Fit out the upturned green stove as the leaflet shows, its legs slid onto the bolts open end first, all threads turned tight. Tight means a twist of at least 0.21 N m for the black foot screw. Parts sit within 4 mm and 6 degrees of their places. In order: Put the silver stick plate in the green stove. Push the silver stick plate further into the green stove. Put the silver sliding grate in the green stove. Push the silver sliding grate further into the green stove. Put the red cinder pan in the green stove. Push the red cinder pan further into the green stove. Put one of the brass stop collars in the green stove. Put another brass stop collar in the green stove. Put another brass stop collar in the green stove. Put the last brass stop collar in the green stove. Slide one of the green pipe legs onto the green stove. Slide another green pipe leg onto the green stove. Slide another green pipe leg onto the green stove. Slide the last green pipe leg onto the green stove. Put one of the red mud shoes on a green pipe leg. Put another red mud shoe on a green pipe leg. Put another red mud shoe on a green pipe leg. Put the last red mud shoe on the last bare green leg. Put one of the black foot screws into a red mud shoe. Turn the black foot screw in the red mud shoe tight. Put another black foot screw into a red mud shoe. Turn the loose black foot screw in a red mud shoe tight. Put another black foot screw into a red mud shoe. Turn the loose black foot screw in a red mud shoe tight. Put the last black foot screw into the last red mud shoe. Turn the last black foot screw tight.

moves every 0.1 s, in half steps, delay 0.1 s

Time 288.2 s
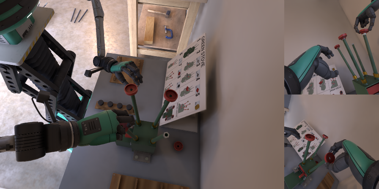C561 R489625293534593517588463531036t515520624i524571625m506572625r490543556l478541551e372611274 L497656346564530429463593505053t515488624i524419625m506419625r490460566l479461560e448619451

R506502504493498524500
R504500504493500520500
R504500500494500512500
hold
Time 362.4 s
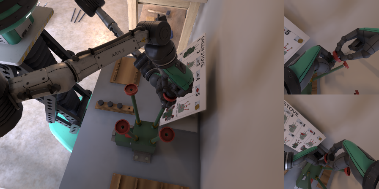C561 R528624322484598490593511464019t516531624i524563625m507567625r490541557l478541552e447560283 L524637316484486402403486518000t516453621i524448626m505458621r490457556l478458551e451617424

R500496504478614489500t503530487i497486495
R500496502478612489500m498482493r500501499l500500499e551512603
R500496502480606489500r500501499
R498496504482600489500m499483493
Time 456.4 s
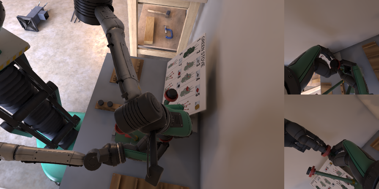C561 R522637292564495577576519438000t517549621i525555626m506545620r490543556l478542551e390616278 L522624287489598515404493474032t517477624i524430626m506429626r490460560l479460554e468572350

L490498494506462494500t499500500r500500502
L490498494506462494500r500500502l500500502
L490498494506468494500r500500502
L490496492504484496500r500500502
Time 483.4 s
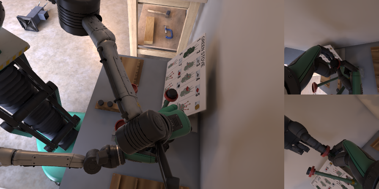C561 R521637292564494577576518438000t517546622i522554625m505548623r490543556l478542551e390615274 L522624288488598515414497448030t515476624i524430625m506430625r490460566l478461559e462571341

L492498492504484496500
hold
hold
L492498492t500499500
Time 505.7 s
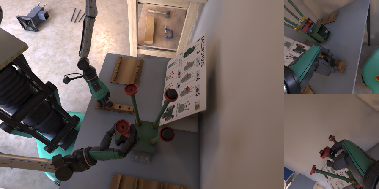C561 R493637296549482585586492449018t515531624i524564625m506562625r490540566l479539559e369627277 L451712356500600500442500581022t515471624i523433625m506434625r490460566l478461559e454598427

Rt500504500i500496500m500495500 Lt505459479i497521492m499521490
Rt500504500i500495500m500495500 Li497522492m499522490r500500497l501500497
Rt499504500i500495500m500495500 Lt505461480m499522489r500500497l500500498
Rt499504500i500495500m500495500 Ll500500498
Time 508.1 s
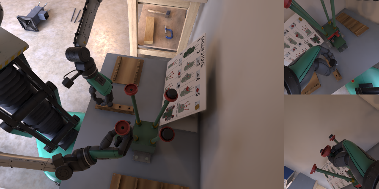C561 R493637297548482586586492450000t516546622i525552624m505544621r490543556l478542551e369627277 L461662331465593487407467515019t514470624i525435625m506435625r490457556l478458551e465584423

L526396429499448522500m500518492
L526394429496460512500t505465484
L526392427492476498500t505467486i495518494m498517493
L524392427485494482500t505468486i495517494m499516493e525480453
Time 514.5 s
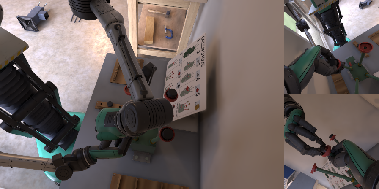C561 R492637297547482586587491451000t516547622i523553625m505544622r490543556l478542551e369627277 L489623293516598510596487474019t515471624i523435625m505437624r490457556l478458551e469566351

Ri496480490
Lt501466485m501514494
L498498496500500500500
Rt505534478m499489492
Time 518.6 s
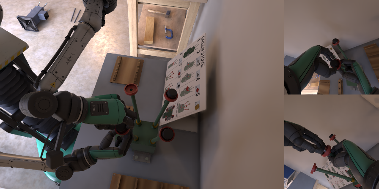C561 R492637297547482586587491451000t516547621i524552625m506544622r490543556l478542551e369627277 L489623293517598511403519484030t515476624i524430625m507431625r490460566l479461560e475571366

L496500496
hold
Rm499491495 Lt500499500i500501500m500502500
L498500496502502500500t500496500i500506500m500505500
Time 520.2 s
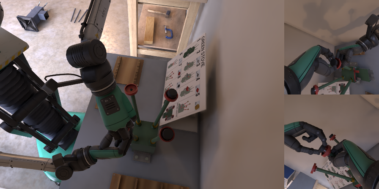C561 R492637297547482586587491451000t516547621i522552625m506544622r490543556l478542551e369628277 L489624293517598512489489599019t516470624i524434625m509436625r490460559l479460554e479561394

L498498494512588512500t504466484i497518494m497518491l500499498
Ri495475486 L498498494514588512500t503468485i497517494
L498500492516596512500t503469486m499517492r499499499e500512436
L498500492518606511500r499499499l500499499e495514410
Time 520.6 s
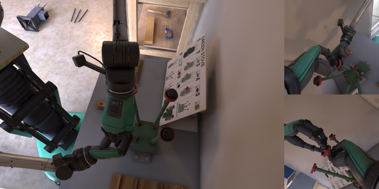C561 R492637297547482586587491451000t516547621i523552625m506544622r490543556l478542551e369628277 L489624293516598512545482587019t516470623i524434625m507436625r490459557l479460552e479563386

L496500494518614513500e487512392
L494500494518616515500r500499499l500499499
L494502494518616513500e462498373
L494502494520616511500
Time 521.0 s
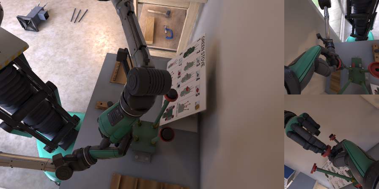C561 R492637297547482586587491451000t516547621i523552625m506544622r490543556l478542551e369627277 L489624293516598511596482521020t515470624i524434625m507436625r490458556l478458551e474565361

L494500496516586510500t504467485r500499499
L494500496508538504500t504466484i497518494m499518491
hold
hold
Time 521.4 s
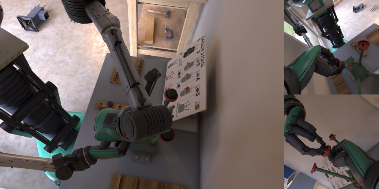C561 R492637297547482586587491451000t516547621i523552625m506544622r490543556l478542551e369627277 L489624292516598510595488471020t516471624i524435625m507436625r490457556l478458551e468565349

L496498496502496498500t502475490i498512496m498512494
L498498496500488498500t500492498i499504499m499504499
L498498496496470496500t500501500i500499500m500499500e517492534
L498498498494450492500t500501500i500498500m501498500
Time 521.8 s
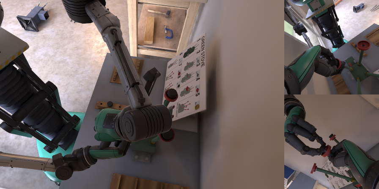C561 R493637297547482586587491451000t516547621i523552625m506544622r490543556l478542551e369627277 L489623292516598511597486482022t516473624i524434625m506436625r490457556l478458551e470565352

L500496500492442492500t501501500i500497500m501497500
L502498500492442492500t501501500i500497500m500498500
L502498498490440492500t501502500i500497500m500497500
L502498498490440492500i500499500e522494569
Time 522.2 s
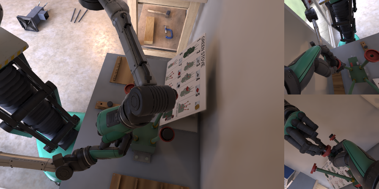C561 R492637297547482586587491451000t516547621i523552625m506544622r490543556l478542551e369627277 L489623293516598512596482520027t516474624i524431625m507433625r490457556l478458551e476565366

L500498498490440492500i500502500
L498500498490440492500t500502500i500502500m500499500r500501502l500501501
L500498496490442492500t500501500i500501500r500502502l500501502
L500498496490442494500r500501504l500501503e506486558
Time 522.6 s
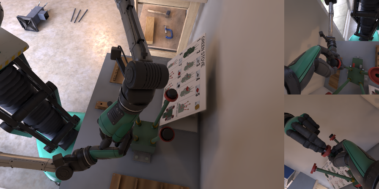C561 R492637297547482586587491451000t516547621i523552625m506544622r490543556l478542551e369627277 L489623293517598512576480561030t516476624i524431625m507431625r490458556l478459551e479563379

L500498498490442494500r500500502l500500502
L498498498490440492500
L498498498490432490500r500500501l501500501
L498500496488422490500
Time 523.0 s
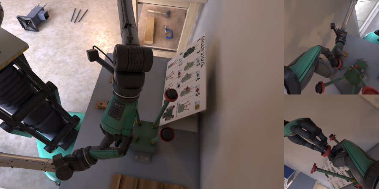C561 R493637297547482586587491451000t516547621i523552625m506544622r490543556l478542551e369627277 L490623293517598511540483590030t516476624i524431625m507430625r490458559l478459554e479560390

L498500496486418490500
L496498498486416490500
L496498496486416490500
L496500496486410488500
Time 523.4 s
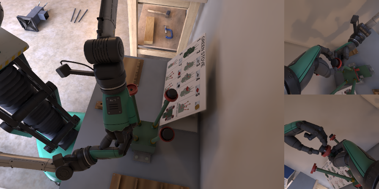C561 R492637297547482586587491451000t516547621i523552625m506544622r490543556l478542551e369627277 L489623294516598511480492598030t516476624i524431625m507430625r490459560l479459554e479557394

L496500496484400488500
L496498494484392486500
L496500494484386486500
Rm499490494 L496502494484384486500r500500501l500501501e491522400
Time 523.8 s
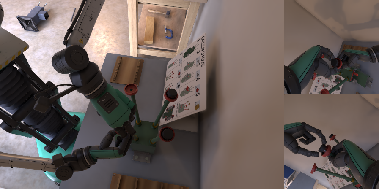C561 R492637297547482586587491451000t516547621i523552625m506544622r490543556l478542551e369627277 L489623294516598511412509548030t516476624i524431625m507430625r490459560l478459554e479561382

L494504494484384486500t499500500i500499500r500500502l500500502
L494502494488404488500m499500500r500500503l500500503
L494500496496450494500l500500502
L496502498502486498500r500500502l500500502
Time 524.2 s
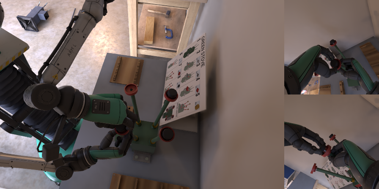C561 R492637297547482586587491451000t516547621i523552625m505544622r490543556l478542551e369628277 L489623293516598510403518484030t515476624i524431625m506430625r490459563l478460557e476567366

Lr500500502
L496500496
Ll501501501
Lr500501501
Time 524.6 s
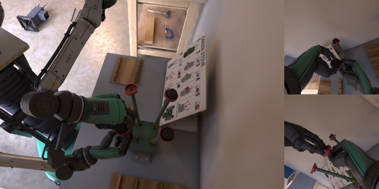C561 R492637297547482586587491451000t516547621i523552625m505544622r490543556l478542551e369628277 L489623293516598511403518484031t515476624i524431625m506430625r490459565l478460558e475567365

hold
L496498494r500501501l500500501
hold
hold
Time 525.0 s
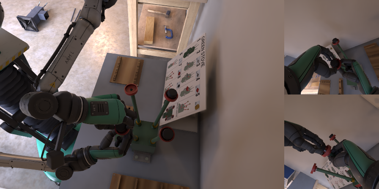C561 R492637297547482586587491451000t516547621i523552625m505544622r490543556l478542551e369628277 L488623293516598511403518484031t515477624i524431625m506430625r490460566l479461560e475567365

hold
L496500494500504500500t500496501i500504501m500505500
L494500494502508500500
L496500494502514502500t500496500i500505500m500505500
L496500494504524504500t500494500i500501500m500500499
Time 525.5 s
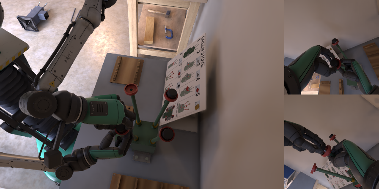C561 R492637297547482586587491451000t516547621i523552625m505544622r490543556l478542551e369628277 L488623293516598511402517492024t515473625i524433626m506434626r490460566l479461560e476566366

L498500496510558506500t500494499i499505499m500504499l500500499e513474548
L500500496516594510500t502479493i498513496m500511495r500500498l500500498
L500498496518610513500t504465484i497521492m499519491r500500497l501500497
Rm499490493 L500500496518612513500t505459479i497523491m499521490e509476594
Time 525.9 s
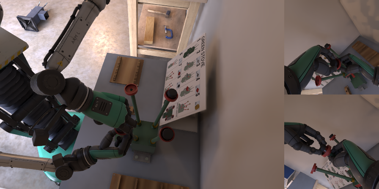C561 R492637297547482586587491451000t516547621i523552625m505544622r490543556l478542551e369627277 L488624293516598512413508549020t515470624i524435625m506435625r490460564l479461558e479561381

L500498496516610514500r500500497l501499497
Re494502496 L500498494516606514500t505459479i496523491m500521490r500500497e498476558
Rm499490494 L500498494514598512500t504462481i495521492l500500498
L502498492512588510500t504465484i495519493m501519492r500500497l500500498
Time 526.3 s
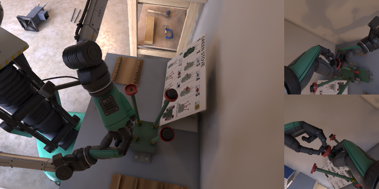C561 R493637297547482586587491451000t516547621i523552625m505544622r490543556l478542551e369627277 L488624293517598512482491598018t516469624i524436625m502436625r490460561l479460555e479557393

L502498492512584510500t503470487i496517494m503516493l500500498
L502498492514584512500t501473489i498515495m503513494r500499497l500499498
L500500492514584512500t499476491i498514496m502511495l500499498
L498500492514592512500t498479493i498512497m501510496e500520446
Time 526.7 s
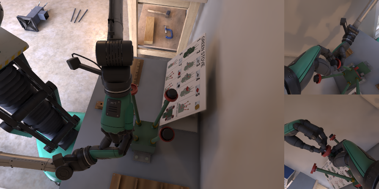C561 R493637297547482586587491451000t516547621i523552625m505544622r490543556l478542551e369627277 L489623293517598511544482588019t517470624i524435626m506436625r491459557l479459552e479559389

L498500492518604513500t498480493m500509496r499499499e496518418
L496500492520612515500l500499499e489518388
L494502490520616515500t498481493r499499499e475516379
L494502490520616515500t499476491i497514495m501512495r500499499e460504367
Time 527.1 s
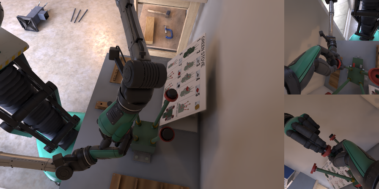C561 R493637297547482586587491451000t516547621i523552625m505544622r490543556l478542551e369627277 L489623293517598511592480533020t517471624i525435626m505436625r490458557l478458551e477563369

L492502492520616515500t499471489i497515494m501513494r500498499e448500363
L492500492516588512500t500469488i497516494m500514494
L492500492510542506500t500467486i497517494m499515493
Lt500465485m499516493
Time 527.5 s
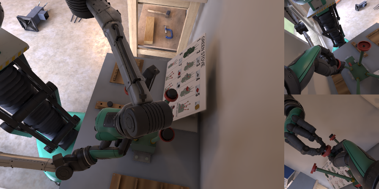C561 R492637297547482586587491451000t516547621i523552625m505544622r490543556l478542551e369628277 L489623293516598511595487472019t517471624i525436625m506436625r490457556l478458551e468563349

R493504482 L492500492502502500500t500466485
hold
Lt500467486m500515493
L496500494
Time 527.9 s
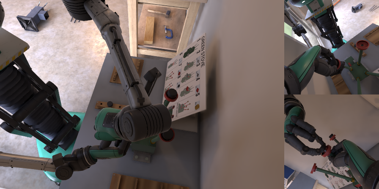C561 R492637297547482586587491451000t516547621i523552625m505544622r490543556l478542551e368628277 L489623293516598511595487471019t516471624i525436625m505436625r490457556l478458551e468563349

hold
L496500494
hold
L498500494
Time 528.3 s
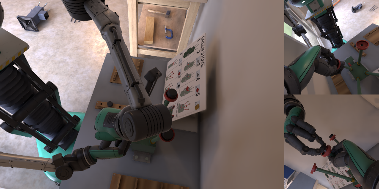C561 R492637297547482586587491451000t516547621i523552625m505544622r490543556l478542551e369628277 L489623293516598511595488471019t515470624i525436625m505436625r490457556l478458551e468563349

hold
L496500494
Ri495476486m498491494 Lt501469487
Lt500477492i497512496m500511495
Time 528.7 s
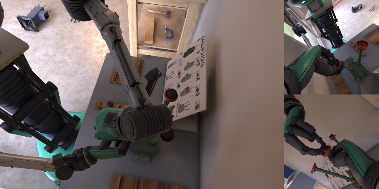C561 R492637297547482586587491451000t516547621i523552625m506544622r490543556l478542551e369628277 L489623293516598511595488471019t515470624i525436625m505435625r490457556l478458551e468563349

Rm498491495 L494500492500496498500t500493498i499503499m500503499
Ri495475486m498493496 L492500490500486498500t500501500i500499500m500499500
Rm498493497 L492500492496466496500t500501500i500499500m500499500
L494498492492450494500t499501500i500498500m500498500
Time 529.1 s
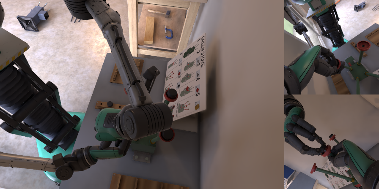C561 R492637297547482586587491451000t517547621i523553625m507544622r490543556l478542551e369628277 L489623292517598511597485483023t516473624i525434625m505435625r490457556l478458551e470563352

L498496496492442494500t499501500i500498500m500497500
Rt504534479 L500496498492440494500t500504500i500496500m500496500r500501502l500501501e526490565
L500498498490442494500i499497500r500502504l500502503
Rm498493496 L498496496490442492500t500502500m501498500r500503505l501502506
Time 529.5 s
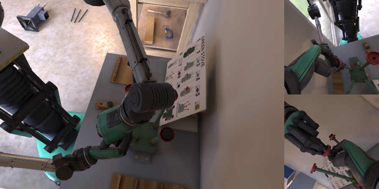C561 R492637297547482586587491451000t517547622i523553625m507544622r490543556l478542551e369627277 L489623292516598511594481527030t515476624i525430626m505431625r490458558l478459552e476562365

L498498498492440492500i499500500r500501506l500501504
L498498498490442494500l500500502e514490562
Rm498491495 L498498496490442494500r500499503l500500502
L498498496490442494500r500500502
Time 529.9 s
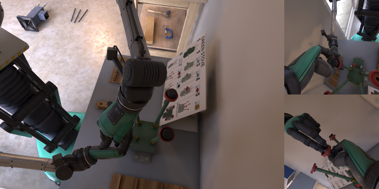C561 R492637297547482586587491451000t517547622i523553625m506544622r490543556l478542551e369628277 L489623292516598512568480571031t515477624i524430625m506430625r490459564l478460557e479560379

L500498496490442492500r500500502
L498500498490440492500l501500501e501480546
L496498498490432492500r500501501
L496498498488424490500l500500501
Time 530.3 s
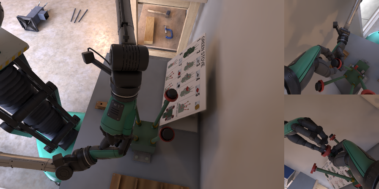C561 R492637297547482586587491451000t517547622i523553625m506544622r490543556l478542551e369627277 L489623293516598512532483593031t515477624i524430625m506430625r490459565l479460558e479556389

L496500496486422490500l500501501
L496498496486422490500
L496498496488420490500
L498500496488416490500
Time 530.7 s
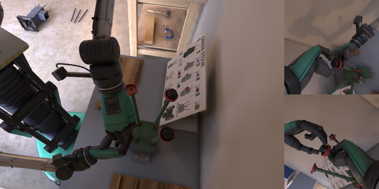C561 R492637297547482586587491451000t517547622i523553625m506544622r490543556l478542551e369627277 L489623293516598511474493596031t515477624i524430625m506430625r490460566l478461559e478552392

L498500494486408490500
L496500494484398488500
L496500494484390486500e498512418
L496500494484386484500
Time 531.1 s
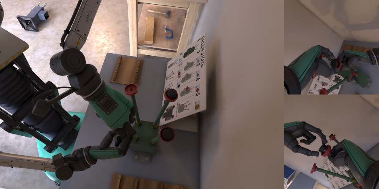C561 R492637297547482586587491451000t517547622i523553625m506544622r490543556l478542551e369628277 L489623293515598510416507553031t515477624i524430625m506430625r490460566l478461559e479554381

L494502494484384484500e483528390
L494502494486392488500
L494500496494434492500
hold
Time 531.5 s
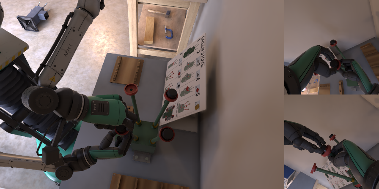C561 R492637297547482586587491451000t517547622i523553625m506544622r490543556l478542551e369628277 L489623293517598511403518484031t515477624i524430625m506430625r490460566l478461559e475560364

hold
hold
Rm498491494
Lt500499500i500501500m500501500
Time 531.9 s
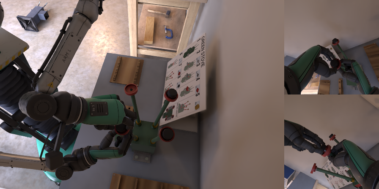C561 R492637297547482586587491451000t517547622i523553625m506544622r490543556l478542551e369628277 L488623293517598511403518484031t515477624i524430625m506430625r490460566l478461559e475560363

L496500496500502500500t500495500i500505500m500505500
L496500496500506500500t500495500i500505500
L496500496502512502500t500495500i500506500m500505500
L496500496504516502500t500495500i499500500m500500499
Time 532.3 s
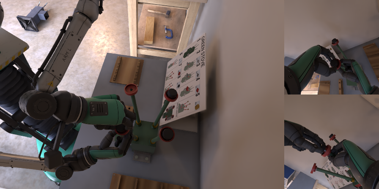C561 R492637297547482586587491451000t517547622i523553625m506544622r490543556l478542551e369628277 L488623293517598511402518489024t515472625i524433626m506433626r490460566l478461559e475560364

Rm498491495 L496500494508544506500t501491498i499506498m500506498e509480534
L498500494514582510500t502475491i498514495m499513494r500499498l501499498
L500498496518606511500t505463482i497523492m499521491r500500497e517472594
L500498496518612513500t506460479i497523491m499522490r500500497l501499497
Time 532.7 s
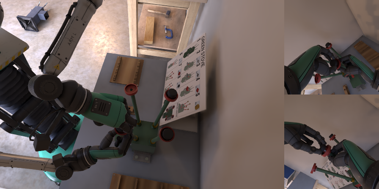C561 R492637297547482586587491451000t517547622i523553625m506544622r490543556l478542551e369628277 L488624293516598512410510542019t515470624i524435625m506435625r490460564l479460558e478555377

L500498496516608512500t506460479i496523491r500500497e505484588
L500498494514602512500t505460479r500500497l500500498e498478562
L500498494514594512500t505463482i495520493m500520491r500500497l500500498
L500498492514586512500t504465484i496519493m500518492r500500497l500500498e497486524
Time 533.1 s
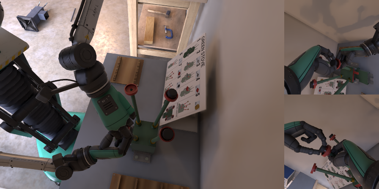C561 R492637297547482586587491451000t517547622i523553625m506544622r490543556l478542551e369628277 L488624293516598512472493596019t515470624i524435625m506435625r490460560l479460555e478551391

Rt505534478 L502498492512580510500t504469486i497517494m500516493l500499498
L502498492512578510500t503472489i498516495m499515494r500499497l500499498
L500498492512580510500t502475490i498514495m500513494l500499498
Rt506534478 L500500490512582510500t500476491i498513496m500512495l500499498e507558472
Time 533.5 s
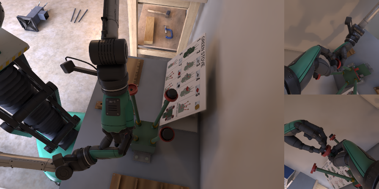C561 R492637297547482586587491451000t517547622i523553625m506544622r490543556l478542551e368628277 L489623293517598512524485596019t517470624i525435625m506436625r490459558l478459552e479553390

L498500492516590512500t499478492m500510496r500499499
L498500492518604513500t499476492m500510496
L496502490520614513500t500473489i497515495m500513494r499499499
L494502490520616513500t500471488i497516495r499499499
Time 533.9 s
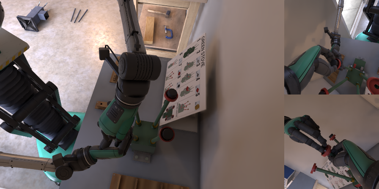C561 R492637297547482586587491451000t517547622i523553625m506544622r490543556l478542551e369628277 L489623293517598511583480551019t517471624i525436625m506436625r490458557l478458551e478563374

L494502492520616515500t500469488m500514494e460504365
Rt507534478 L492502492520616513500t500467486i496517494m499515493r500499499e448498367
L492500492516586510500e453500401
L492500492510538506500t500468487
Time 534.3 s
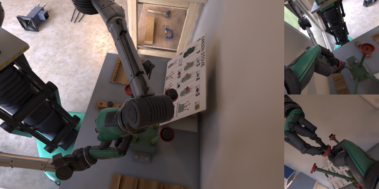C561 R492637297547482586587491451000t517547622i523553625m506544622r490543556l478542551e369628277 L489623293516598510596487475019t517471624i524435626m505436625r490457556l478458551e469563350

Lt499469487m500514494
hold
L498500494500500500500t498471488i498516494m501513494
hold
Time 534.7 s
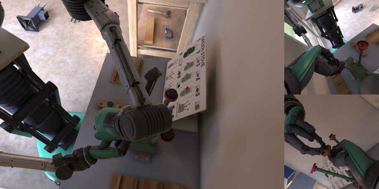C561 R492637297547482586587491451000t517547622i523553625m506544622r490543556l478542551e368628277 L489623293516598510595488472019t516470624i524435625m505436625r490457556l478458551e468563349

L496500494
Rt508534478
hold
L498500494
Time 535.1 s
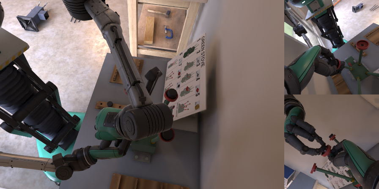C561 R492637297547482586587491451000t517547622i523553625m506544622r490543556l478542551e369628277 L489623293515598510595488472019t515470624i525436625m506435625r490457556l478458551e468563349

Rt508533477i495475486m498492495
hold
Rt503532478i495476487
L496500494t500481494i498510497m500510496
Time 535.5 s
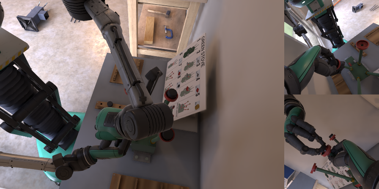C561 R492637297547482586587491451000t517548621i523553625m506545622r490543556l478542551e369628277 L489623293515598510595488472019t515470624i525436625m506435626r490457556l478458551e468563349

Ri495475486 L492500492502496498500t500495499i499502499m500502499
Rt504532479m498492496 L492500490500486496500t500501500i500499500m500499500
L494500490498466494500t500501500i500498500m500498500
L496498494494448494500t499501499i500498500m500498500
